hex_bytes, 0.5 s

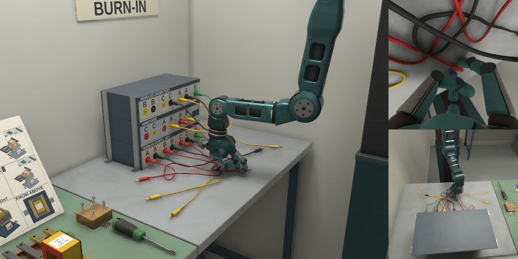R 144 580 1215, 51 84 19, 79 -54 30, 30, tips 0 30 106, 18 10 152, -17 10 152. Base. Camera 1441, 0 34 94, 100 1 0

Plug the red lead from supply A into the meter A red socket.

800800800800800800DEA80080080069A72F717958737725800800800
